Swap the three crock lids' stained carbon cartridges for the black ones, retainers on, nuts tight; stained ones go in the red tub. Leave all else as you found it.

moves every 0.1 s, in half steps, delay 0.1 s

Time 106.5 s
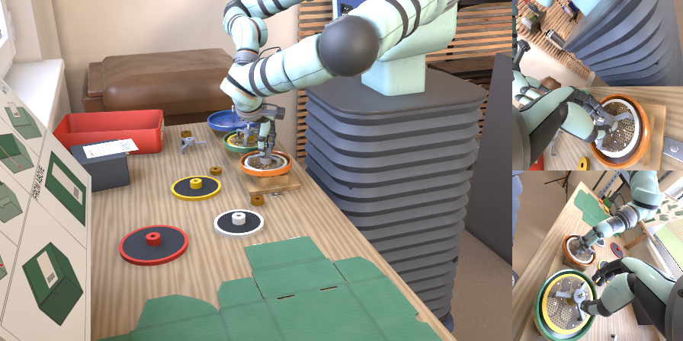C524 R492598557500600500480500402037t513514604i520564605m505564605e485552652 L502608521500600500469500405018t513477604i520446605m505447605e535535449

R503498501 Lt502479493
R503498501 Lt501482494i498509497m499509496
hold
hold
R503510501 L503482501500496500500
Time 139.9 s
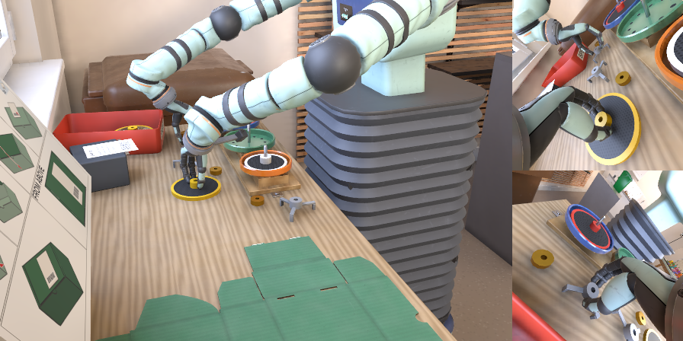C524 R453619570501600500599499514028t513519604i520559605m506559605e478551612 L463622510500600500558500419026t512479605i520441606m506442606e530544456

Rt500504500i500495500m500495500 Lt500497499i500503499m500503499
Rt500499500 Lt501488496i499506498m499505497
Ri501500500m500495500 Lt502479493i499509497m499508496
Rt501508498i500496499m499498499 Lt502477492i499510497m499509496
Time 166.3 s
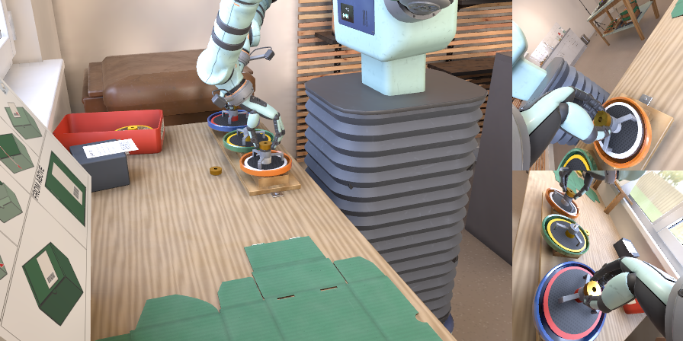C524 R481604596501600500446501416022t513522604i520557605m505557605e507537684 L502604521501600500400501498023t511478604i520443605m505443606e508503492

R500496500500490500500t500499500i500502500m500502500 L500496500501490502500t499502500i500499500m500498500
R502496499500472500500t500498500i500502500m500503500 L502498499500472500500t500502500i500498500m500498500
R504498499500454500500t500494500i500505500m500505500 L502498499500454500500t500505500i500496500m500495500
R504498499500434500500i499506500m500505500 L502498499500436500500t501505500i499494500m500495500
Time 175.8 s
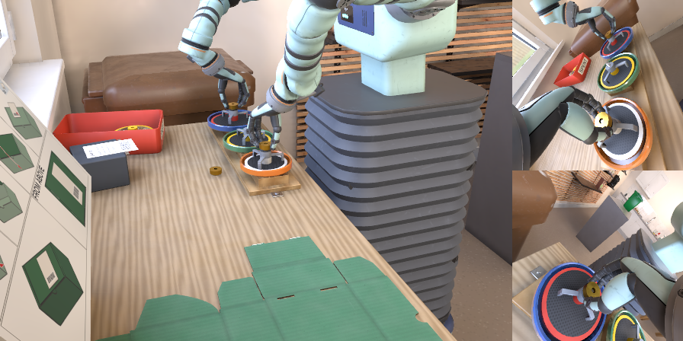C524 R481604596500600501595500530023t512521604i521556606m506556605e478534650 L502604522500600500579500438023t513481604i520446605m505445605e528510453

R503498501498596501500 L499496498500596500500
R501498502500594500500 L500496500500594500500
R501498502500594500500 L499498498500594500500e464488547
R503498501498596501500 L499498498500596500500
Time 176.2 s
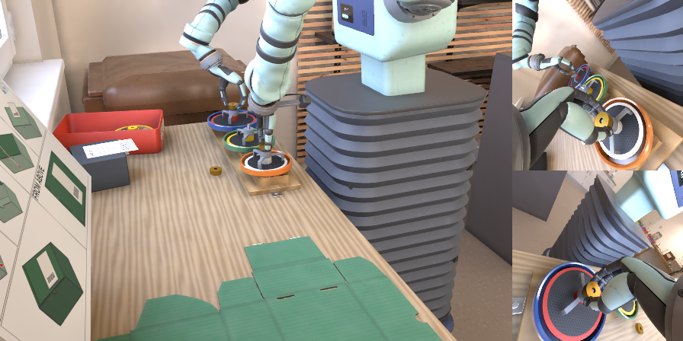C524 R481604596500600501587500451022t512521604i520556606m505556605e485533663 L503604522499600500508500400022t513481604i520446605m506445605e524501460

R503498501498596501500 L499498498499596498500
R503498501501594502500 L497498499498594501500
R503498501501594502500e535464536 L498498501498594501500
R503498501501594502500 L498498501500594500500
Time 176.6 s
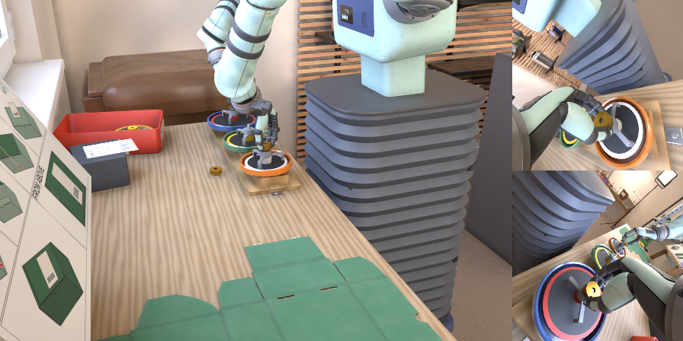C524 R481604596500600501540501409022t512521604i520556606m505556605e495529676 L503604522500600500447500415022t514480604i520445605m506445606e516501472

R503498501500588500500e531496527 L498498501500590500500
R506498500498582501500e543538531 L498498501498584501500
R504498500498574501500e543556524 L498498501498574501500t499481494
R502498499499562503500t503519494i499487496m500491496 L498498501501560502500t499483495i498509497m499511495
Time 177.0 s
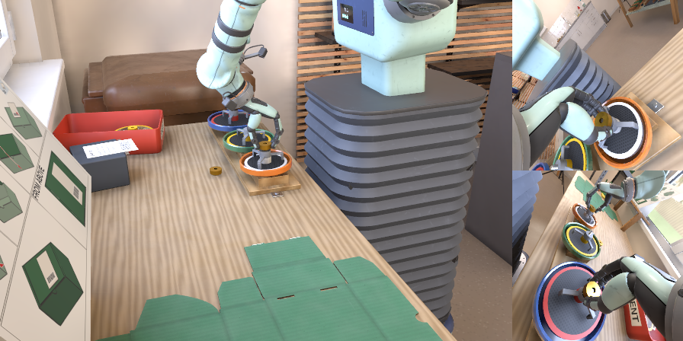C524 R481604596501600501474501403022t512521604i520556606m505556605e503529682 L503604521501600500405501468022t513480604i520445605m506445606e509502486

R502498499499540503500t501509498i499494499m500496499 L500498500501538502500t499492498i499504499m499505498
R502496499501520502500t499500500i499500500m500501500 L500498500499518503500t500501500i500499500m500499500
R502496499501504502500t500499500i499501500 L500498500498502501500
R502498499500492500500t500499500i500502500m500502500 L501498502500492500500t500502500i500498500m501498500
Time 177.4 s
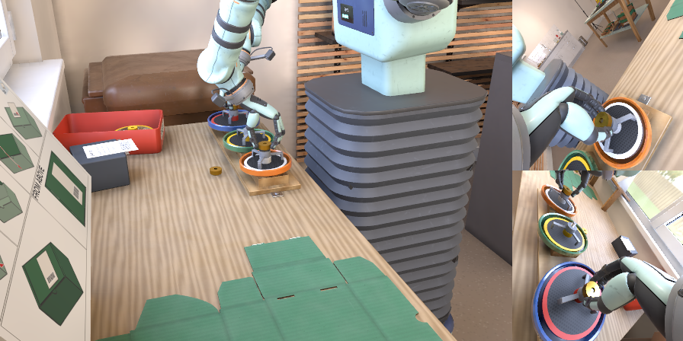C524 R481604596500600500444500417024t512520605i520557606m505557606e507536684 L503604521500600500400500499024t513481604i520444605m505444606e508502493

R504498499500474500500t500498500i500502500m500502500 L500498500501476502500t500502500i500498500m500498500
R504498499500458500500t500496500i500504500m500504500 L500498500501458502500t500504500i500497500m500497500
R504498499502440499500t500494500i500507499m500507500 L502498499500440500500t500504500i500494500m499493499
R502498499502426499500t500496500i500505499m500505500 L502498499500426500500t500502500i499494500m499493499
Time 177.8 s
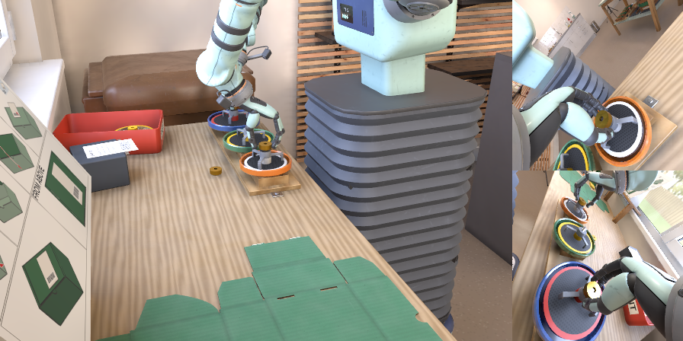C524 R481604596500600500467501406031t512517605i520561606m505560606e506532683 L502604522500600500403500475031t513484604i521440605m506440606e509502489

R500496500500416500500 L504498499502416499500m500496499
R501494497500408500500i500500499 L504498499502408499500t499500500i500499500
R503494497499400498500i500499500 L504498499500402500500m500501500
R503496497499396498500 L502496499500400500500
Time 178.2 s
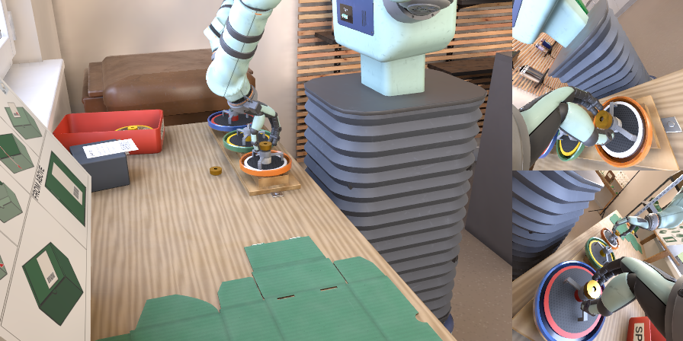C524 R481604596500600501532501405038t512514605i520565605m505564606e498528678 L502604522500600500440500420038t513485604i520435605m506435605e514502475

R504496499499398498500e448524440 L502496499501400502500
R504496499500398500500 L504498499501400502500
R502496499500398500500 L504498499502400499500
R502498499502398499500 L502498499502400499500
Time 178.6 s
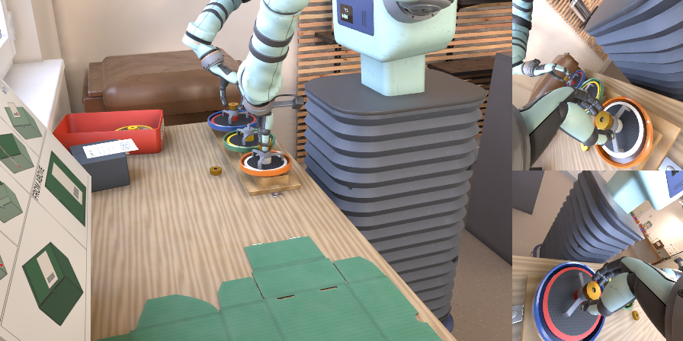C524 R481604596500600499589500455038t512514605i520564605m505564606e488533667 L502604522500600500514500401037t512486604i520436605m505435605e522501462

R502498499503398501500 L503496501501400502500
R502498499503398501500 L504498500499400503500
R502498499503398501500e465492430 L504498500498400501500e505560485
R502498499501396502500 L503498501500400500500
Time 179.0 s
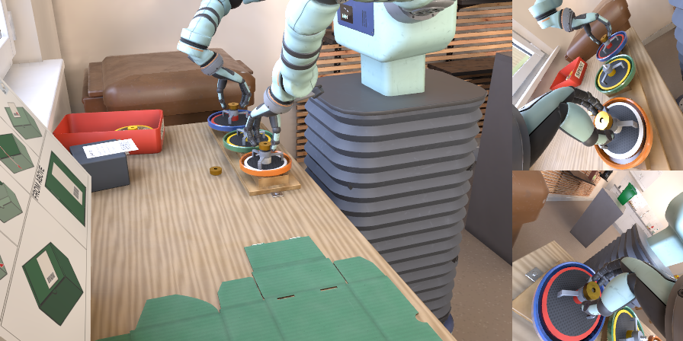C524 R481604596501600500595499531038t512514605i520564605m505564606e479535652 L502604521501600500580499440037t512486604i520436605m505435605e528509454

R501496502501402502500t501505500i500495500m500495500 L501496502501404502500t500496500i500505500m500504500e479566518
R501498502501414502500m500494500 L501496504499416503500m500505500
R502498499501432502500t500506500i500495500 L502498506499434503500t500496500i500505500e472546534
R502498499501456502500t500505500i500495500m500494500 L501498504498458501500t500496500i500505500m500505500
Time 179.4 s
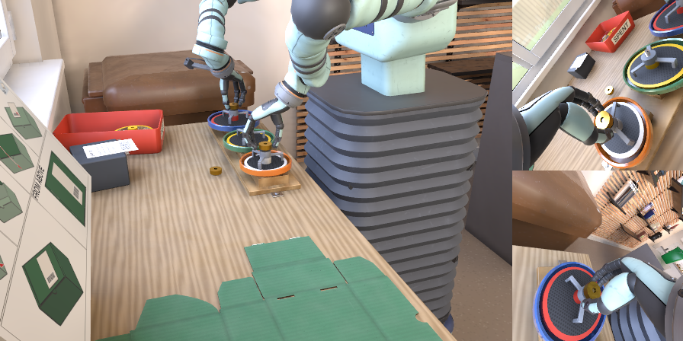C524 R481604596501600500553500585030t513518605i520560605m505560606e475534642 L502604521501600501600499504031t513483604i520440605m505439605e525522456

R503496501501478502500t500505500i500499500m500494500 L501498502498478501500i500505500m500505500
R502496499500492500500t500505500m500499500 L501498502t500501500i500505500m500505500
Rt500507498i500496499m500497498 L501498502501498502500i499501500m500505500
R500498500t501514496i499492498m500493497 Lt501494499i499503499m500502499
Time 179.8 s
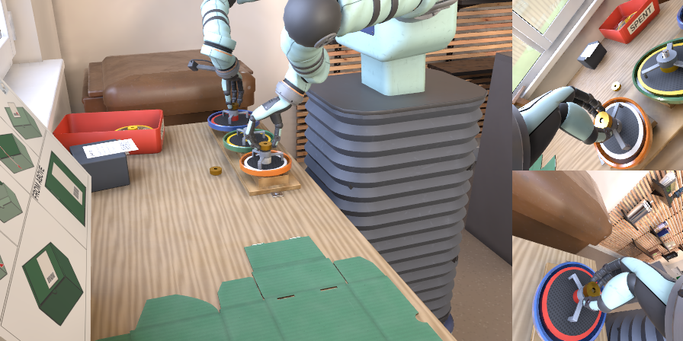C524 R481604596500600500538500592025t513521605i520559606m505558606e474534640 L502604521500600500598500520026t512482604i521444606m505444605e522526460

Rt502521493i499487497m500488495 L503498501500500500500t502484497i499506498m500504498
Lt502481495i499507497m500505497
Rt502521493i498488497m500488495 Lt502484496i499507498
R502496499500508500500i498489497 L503496501500508500500t501484496i499508498m500507498
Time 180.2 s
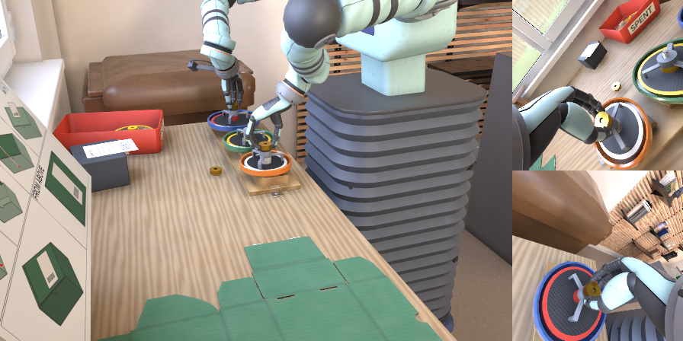C524 R481604596500600500539500592022t513522604i521556605m505557605e474534640 L502604521500600500598500520023t512480604i520445605m505444605e522526460

R502496499500528500500 L501496502500530500500
R503496501500552500500 L501498502500552500500t501484496i499509498e520468473
R503496501501574502500 L503498501500574500500t502482495m499508497
R501498502500588500500 L503496501500590500500t503480494i498509497m499509496e527440471
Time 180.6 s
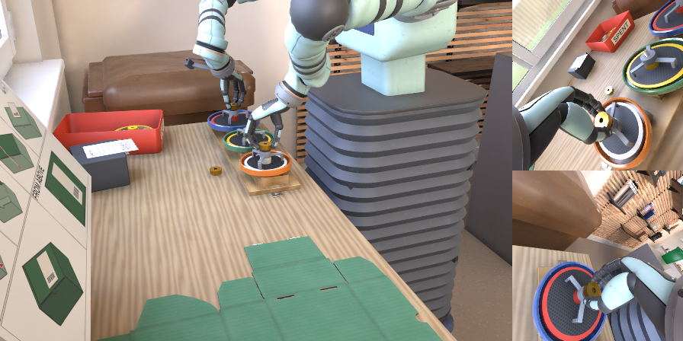C524 R481604596500600500564500577022t512522604i521556605m505557605e475534641 L502604522500600500600500491022t512480604i521445605m506444605e524523457

R501498502500594500500 L503496501500594500500t503479493i498510497
R503496501500594500500 L500498500500594500500e506438500
R503496501500594500500 L500498500502596499500t502479494
R501498502500594500500 L500496500502596499500t501479494
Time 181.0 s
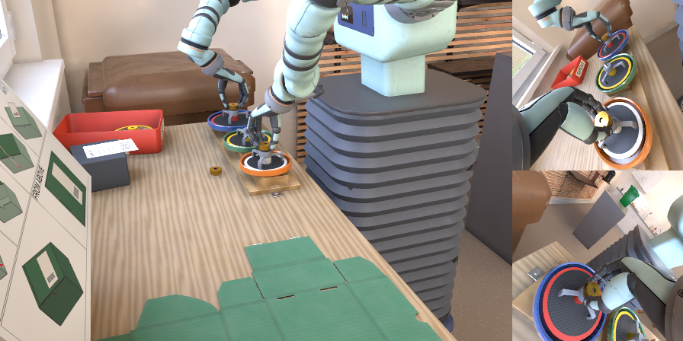C524 R481604596500600501599500516022t512522604i521556605m506557605e478534651 L502604522500600500569500427022t513480604i520445605m504445604e528510453

R503498501498594501500 L500496500500594500500
R503496501498594501500 L500498500500594500500
R503496501500594500500 L500498500500594500500e464490547
R503498501501594502500 L500496500500594500500
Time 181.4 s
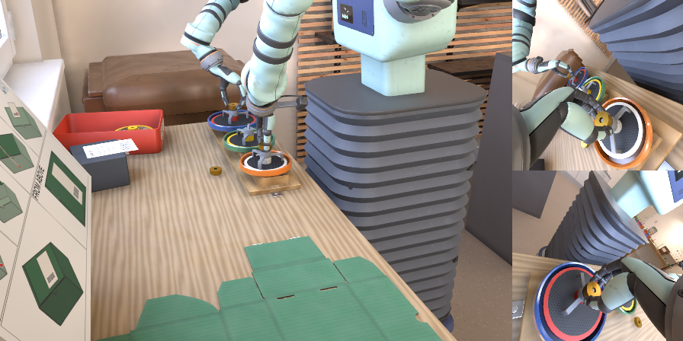C524 R481604596500600501584500445022t512522604i521556605m506557605e486533665 L502604522500600501502501400022t513480604i520445605m504445604e523501461

R503498501499594503500 L502498499498594501500
R501498502498592501500e537468542 L500498500498594501500
R501498502501594502500 L498498501500596500500t499480493i498511496
R503498501501592502500 L500498500500594500500
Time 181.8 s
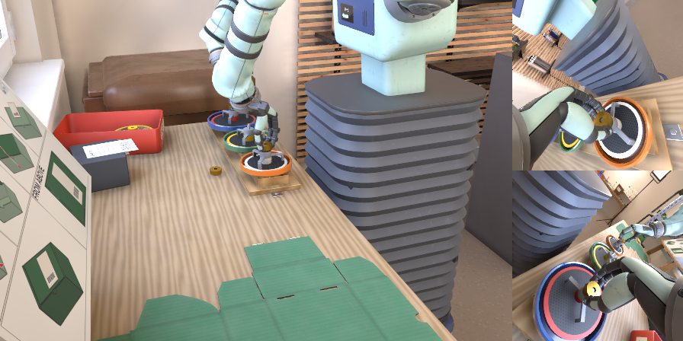C524 R481604596500600501526501403022t513523604i521557605m506557605e495527676 L503604522500600500435500424022t513479604i520444605m504445604e515502473

R504498499498584501500e536516527 L500498500498586501500
R504498499498578501500e545552530 L499498503498580501500
R504498499499570503500 L499496503500570500500
R502496499499556503500t503516495i498491497m499492497 L500498500500554500500t500485496i499509498m500508498
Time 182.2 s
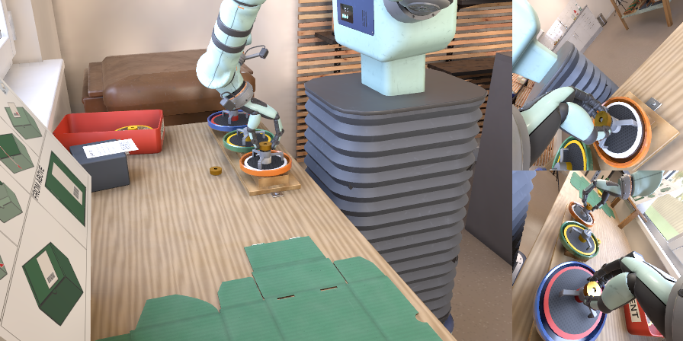C524 R481604596501600501470501405022t513522604i521556605m506557605e503529682 L502604521500600500404500472022t512478604i520444605m504444605e509503487

R501496497501534502500t501506499i499497499m500497499 L500498500499532503500t500495499i500503499m500503499
R501496497501514502500t500499500i500501500m500501500 L500496500499512503500t500501500i500499500m500499500
R502496499500498500500t499499500 L500498500500498500500t500501500
R502498499500486500500t499499500i500502500m500502500 L500498500500488500500t500502500i499499500m500499500e502510482
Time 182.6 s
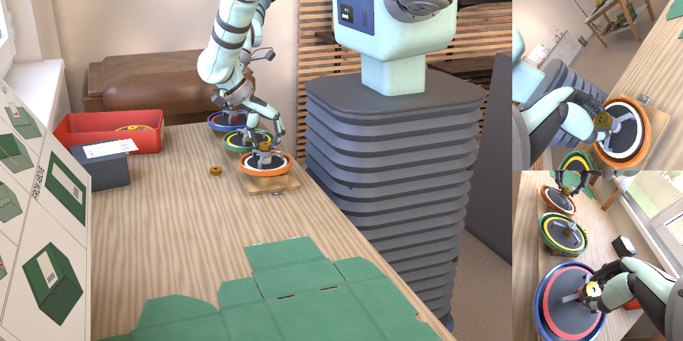C524 R481604596500600500445500417025t513520605i521558605m505558605e507536684 L502604522500600500400500499025t512480604i521442605m504442605e508502493

R502498499500470500500t500498500i500502500m500502500 L502498499500470500500t500503500i500498500m500498500
R504498499500452500500t500495500i500506500m500506500 L502498499500454500500t500506500i500495500m500495500
R504498499502436499500t500494500m500506500 L503498501501436502500i500494499m501494499
R502498499502424499500t500496500i499504500m500504500 L503498501501422502500i499495500m501496500
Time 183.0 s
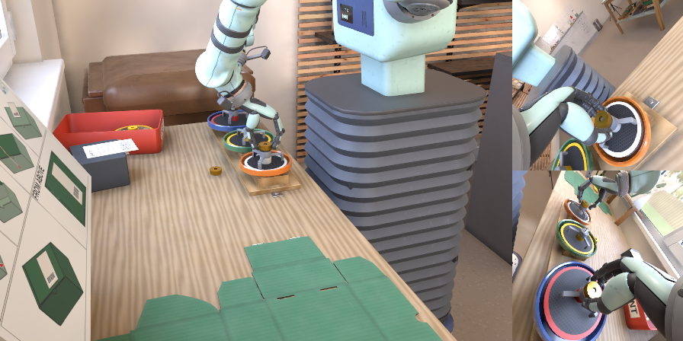C524 R481605596501600501471501404032t513517605i521562606m505562605e504531683 L502604522500600500404500472032t512483604i521438605m504439605e509504487

R499496498500412500500 L504498499502412499500t501501500i499498500
R501494497500404500500 L503498497502404499500
R505494496499398498500 L504496499500400500500i500501500
R506496498499398498500 L504496499500400500500
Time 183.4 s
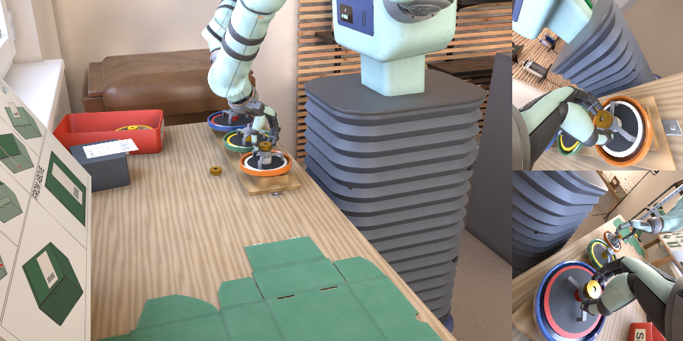C524 R481605596500600501538501407037t513515605i520564606m505564605e497528677 L502604522500600500446500416037t512485604i520435605m505436605e515504472

R504496499499398498500 L502498499501400502500
R502496499500398500500e450518433 L503498501501400502500
R502498499500398500500 L503496501503400501500
R502498499503398501500 L504496499502400499500
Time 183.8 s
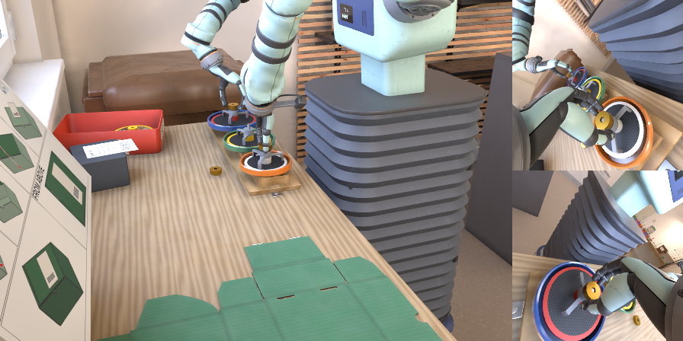C524 R481604596500600499588500452037t513515605i520564606m505564605e487533666 L502604522500600500511500401037t513485604i520436605m505436605e523502461

R502498499503398501500 L504498499500400500500
R502498499503396501500 L503498501498400501500
R503498501503396501500e468492431 L503498501498400501500e498560490
R503498501501398502500t500502500i500499500m500499500 L503498501501402502500e487566505
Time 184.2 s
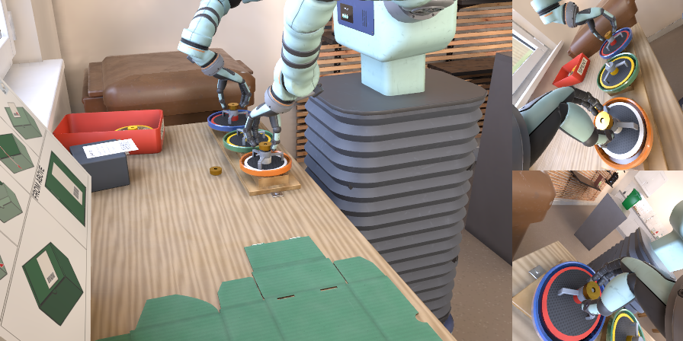C524 R481604596501600499593500537037t513515605i520564606m505564605e479535651 L502604522501600500583499445037t513485604i520436605m505436605e527508455

R500496500501406502500t500507500i500494500m500495500 L503498501499408503500t500496501i500505500m500505500
R500496500503418501500t500506500 L503498503498420501500e471556532
R503498501503440501500t500506500i500494500m500495500 L503498503499442503500t500496500i500505500m500505500
R503498501501464502500t500505500i500494500m500495500 L501498504499464503500t500495500i500505500m500505500
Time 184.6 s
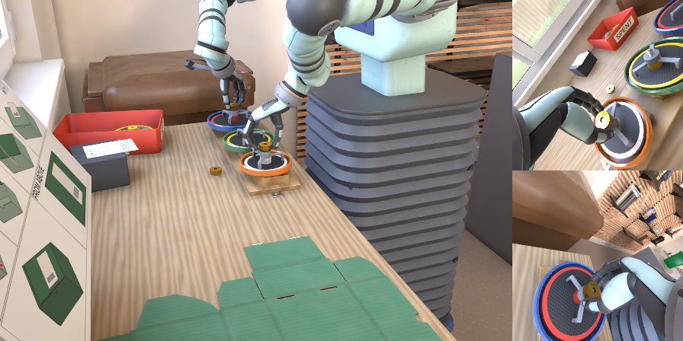C524 R481604596501600500549499587027t513520605i520559606m505560605e474533641 L502604521501600500600499507030t513482605i520440605m505440605e523521458

R502498499500482500500t500500499i500494500m500495500 L501498504500482500500t500499500i500505500m500505500
R502498499500494500500t500502499i500498499m500499499 L501496504500494500500i500505500m500505500
Rt500510497i499495498m500496498 Lt501500500i500501500m500505500
Rt501519495i498491497m500492497 Lt501492499i500502499m500502499
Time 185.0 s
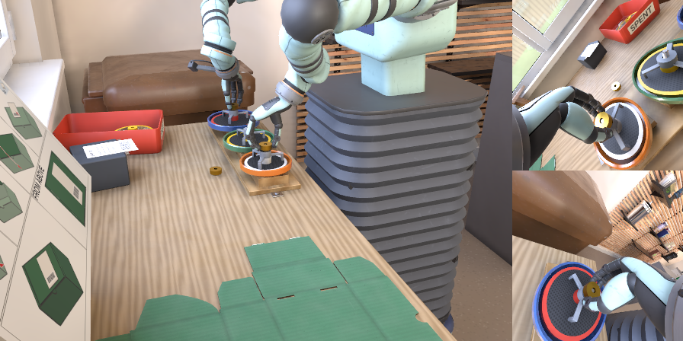C524 R481604596500600500538499592025t513520604i521557606m505558606e474534639 L502604521500600500598500520026t512482605i520443606m505444606e521524461

Rt501523493i498489497m500490496 Lt502483496i499506498m500505497
Rt501521493 L503498501t502478494i499508498m500507497
Lt502483495i499506498m500506497
R503496501500514500500 L503498501500514500500i499508498m500507497
R503496501500536500500 L502498499500534500500t503483495m500508497e513478482
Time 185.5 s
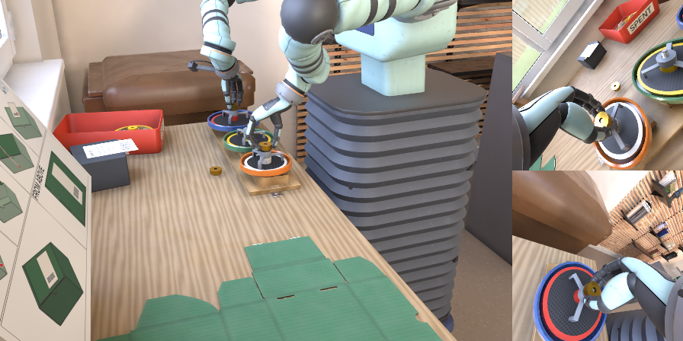C524 R481604596500600500539500592022t514523604i520557605m506558605e474534639 L502604522500600500598500520023t512480604i520444605m505444605e521525461

R503498501500560500500 L500496500500558500500t502482495i499509498m500509497
R503496501500580500500 L501496502500580500500t502481495e529448468
R503496501500590500500 L501498502501592502500t501479494i498510498m499509497e525440476
R503498501499594503500 L503498501501596502500t502477493i498510497m499510496
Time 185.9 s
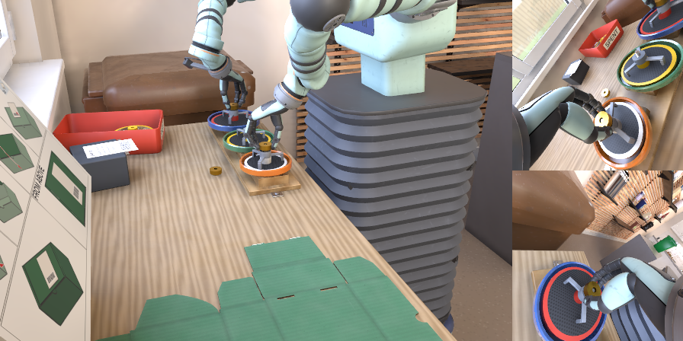C524 R481604596500600501574499567022t513523604i520557605m506558605e475533643 L502604521500600500597500478022t513480604i521445605m506445605e525517456

R503498501498594501500 L503496501500596500500
R501496502500594500500 L500498500499596498500t501477493
R503496501500594500500 L500498500500594500500
R503498501498594501500 L502496499500594500500
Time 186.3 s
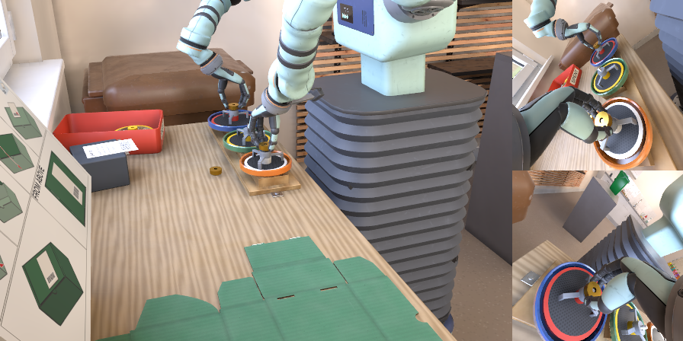C524 R481604596500600501600500501022t512523604i520557605m506558605e480533655 L502605522500600500557500418022t513480605i520445605m505446605e527505456

R503498501498592501500 L502498499499596498500
R503496501500592500500 L500498500499594498500e468502540
R500498500500594500500 L500498500500594500500
R500498500501594502500t505520494e539472547 L499498498500596500500
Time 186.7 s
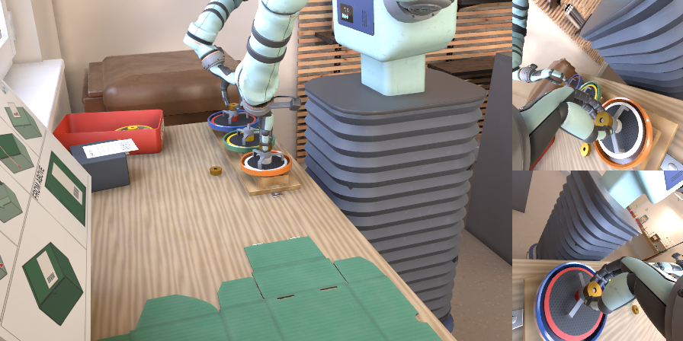C524 R481604596500600500581500441022t511523604i520556605m506558605e489531669 L502604522500600500497500400022t513480605i520445605m505446605e521502464

R503498501501594502500 L499498498500596500500
R501498502501594502500 L498498501500594500500
R503498501501588502500 L498498501498590501500t499479493i498512496
R506498498498580501500e535520525 L500498500498584501500e470498573
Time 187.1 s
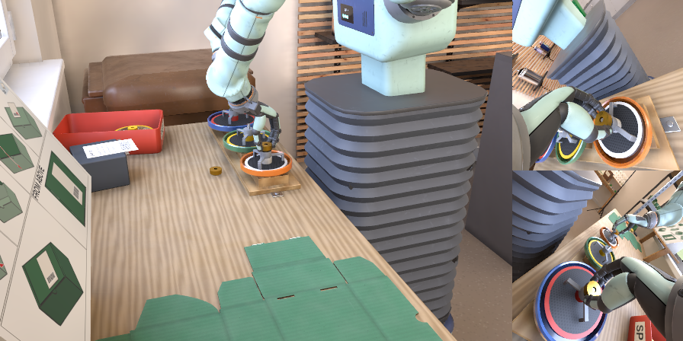C524 R481604596501600501511501401022t514523604i520557605m506558605e497525678 L503604521500600501425501434022t514479605i520444605m505445605e514504475

R503498497498574501500e543552529 L498498501500576500500
R502498499499566503500 L498498501500566500500
R501498497501552504500t501514496i499492498m499494498 L500498500501550502500t500486496i499508498m500507498
R501496497501530502500t500503500i500498500m500498500 L500498500501528502500t500497500i500502500m500502500
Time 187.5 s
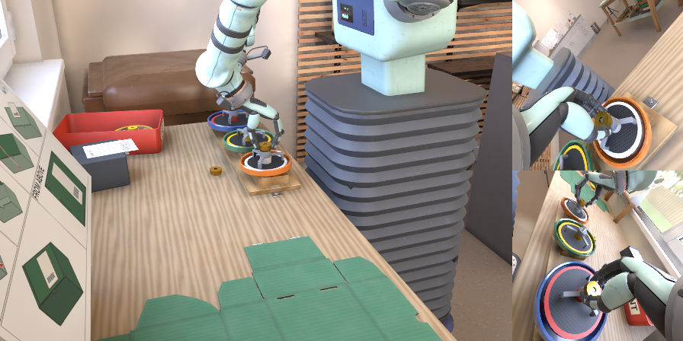C524 R481604596501600500456500410022t514523604i520557605m506558605e505532683 L502604522501600500401501487022t513479604i520444605m505445605e508504489

Rt500499500i500501500m500501500 Lt500501500i500499500m500499500
R499498498501496502500t500499500i500502500m501502500 L500498500500496500500t500501500i500499500
R502498499501484502500t500499500i500502500m500502500 L500500500500484500500t500502500i500498500m500498500
R504498499500466500500t500499500i500503500m500503500 L502498499501468502500t500503500i500498500
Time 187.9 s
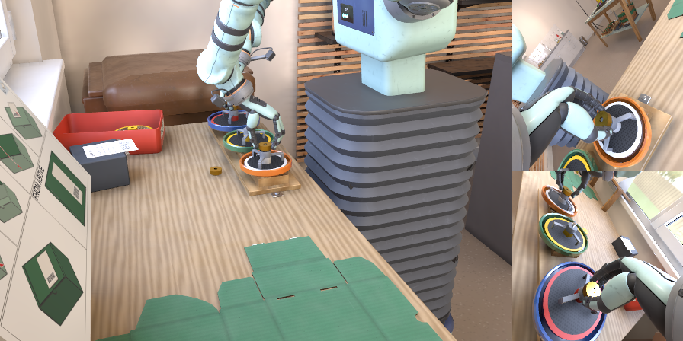C524 R481604596501600500445500417025t513520605i521558606m505558605e506535684 L502604522500600500400500498025t513480605i521442606m505443606e508503491

R502498499502448499500t500494500i500505500m500506500 L502498499499450503500t500506500i499494500m500494500
R502498499502432499500 L502498499500432500500i499494499m500493499
R502496499500422500500m500502500 L504498499502420499500t500503500i499496500m501495499
R499496498500412500500t499498500i499501500 L504498499500412500500i500499500m501498500
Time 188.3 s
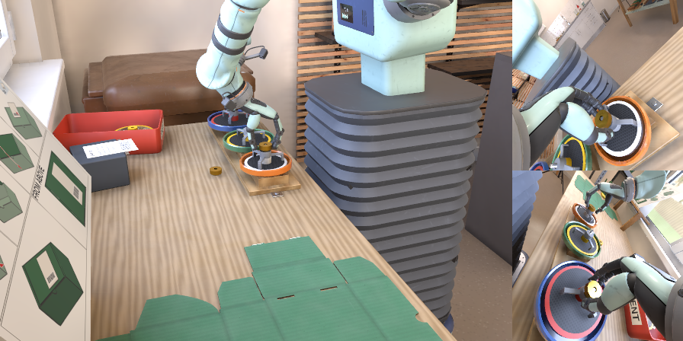C524 R481605596500600501481501402035t513516605i521563606m506564605e502527681 L502605522500600500408500461035t513485605i520437606m505437606e510504483

R503496497499402498500t499500500 L502496499500404500500m501500500e534492436
R505494496499398498500 L502496499500400500500m500501500
R503494497499398498500 L504498500500400500500
R504496499499398498500 L504498500503400501500
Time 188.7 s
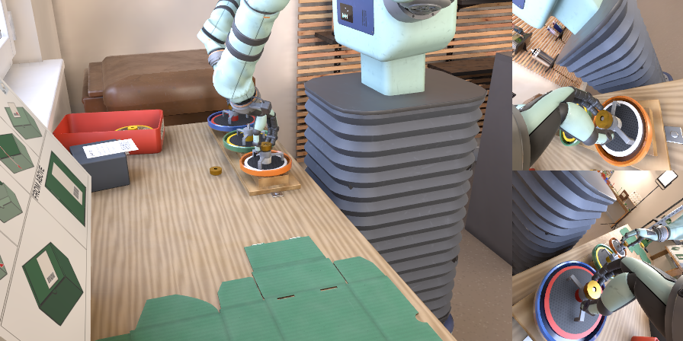C524 R481605596500600501550501413037t513514605i520564606m506564605e494529674 L502604522500600499457499410038t513486605i520435606m506435605e517503469

R504498499500398500500 L502496499503400501500
R504498499503398501500e449512427 L502498499500400500500
R502496499503396501500 L504498499500400500500
R500496500502396499500 L504498499501400502500
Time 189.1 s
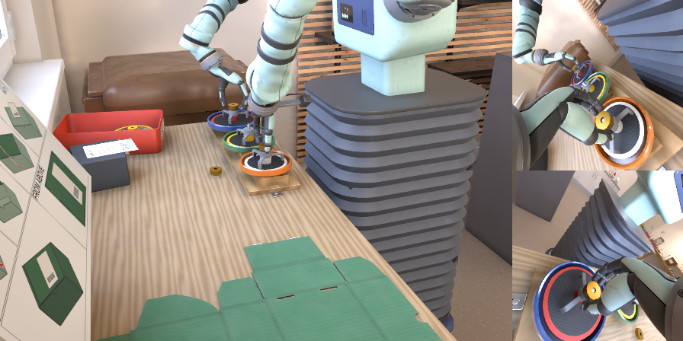C524 R481605596500600499596500473037t513514605i520564606m506564605e484533661 L502605522501600500533500406037t513486605i520435606m505436605e525502459

R502496499503398501500 L502496499499400503500
R503498501503398501500e471492434 L503498501498400501500e494560496
R503498501501398502500t500503500i500498500m500499501 L503498501500400500500t500498500i500502500m500501500e481564513
R500498500501408502500t500506500i500494500m500496501 L503498503501410502500t500495500i500506500m500505500
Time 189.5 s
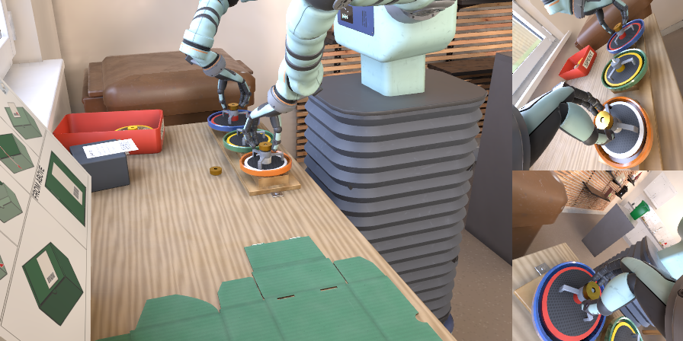C524 R481604596501600500587500549037t512515605i520564606m506564605e476533647 L502605521501600500590499456037t513486605i520435606m505436605e527512455

R500498500503422501500m500495500 L501498504499424503500t500495500e471554532
R502498499501444502500t500506500i500494500m500494500 L501498504498446501500t500495500i500506500m500505500
R503498501500466500500t500505500i500494500m500494500 L501496504498468501500t500495500i500506500m500505500
R503496501500484500500t500501500i500498500m500499500 L501496504499484503500t500501500i500506500m500505500
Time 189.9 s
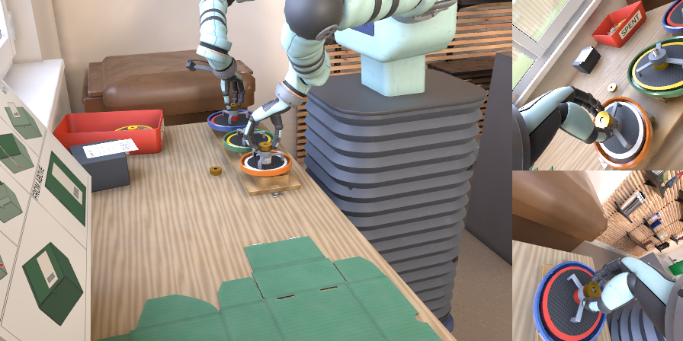C524 R481604596500600500545500589027t513520605i520559606m506559606e474533639 L502605521501600501599499513028t512482605i520441606m505441605e522523460

Rt500508498i500496499m500497499 Lt501501500i500502500m500505500
Rt501517495i499492497m500494497 Lt501496499i499503499m500501500
Rt502523492i499488496m499490496 Lt502486497i499506498m500503498
Lt502478494i499510497m500506497
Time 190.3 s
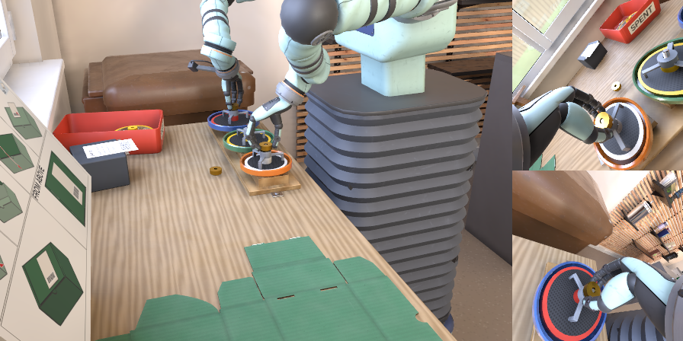C524 R481604596500600500538500592025t513521605i520558606m506558606e474533639 L502604521500600500598500520026t512483605i520444606m505445605e521525461

Rt501522493i498488497m499489496 Lt503475492i499512496m500509496
R503496501500502500500m500489496 L501498502500502500500
R501496502500518500500 L501496502500518500500
R502496499500540500500 L501496502500540500500t504477493e516474479
